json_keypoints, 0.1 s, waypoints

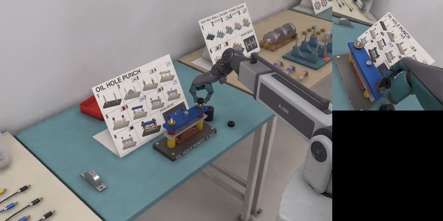R 659 -212 990, 0 1 -100, 94 35 1, 23, tips 15 28 122, 24 65 123, 6 66 123, -8 29 65, -16 31 57. Base. Camera -96 909 1858, 53 -63 -57, -77 -64 0
{"arm": {"points": [658.3, -212.4, 1109.9, 638.6, -219.2, 989.8, 679.1, -204.2, 990.0], "thumb": [15.0, 27.5, 121.9], "index": [23.6, 65.1, 122.9], "middle": [5.8, 66.4, 122.8], "ring": [-7.7, 28.6, 65.5], "little": [-16.3, 31.1, 57.0]}, "base": [0.0, 0.0, 0.000]}

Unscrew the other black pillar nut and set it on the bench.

{"arm": {"points": [661.5, -216.4, 1124.9, 648.7, -220.5, 1004.8, 675.5, -210.6, 1005.0], "thumb": [16.0, 46.5, 114.9], "index": [22.6, 57.1, 120.9], "middle": [5.8, 57.4, 119.8], "ring": [-7.8, 28.5, 63.0], "little": [-15.7, 31.2, 57.5]}, "base": [-0.4, 0.0, 0.000]}
